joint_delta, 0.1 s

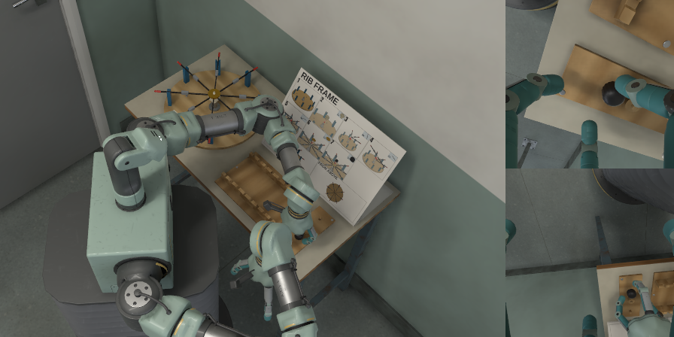R joints 93 35 -71 136 -119 129 147, 327 -133 225, 0 0 -100, 0 100 0, 142, tips 0 -82 147, 71 41 147, -71 41 147. L joints 76 27 -86 109 -140 112 137, 445 84 51, 1 0 -100, -3 100 0, 56, tips 0 36 147, 31 -18 147, -31 -18 147. Torso joints 325. Base. Camera 189 -698 1592, 9 55 -83, 100 -9 4

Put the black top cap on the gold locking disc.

L501504500494502497492499t500500500i500500500m500500500 B500500500
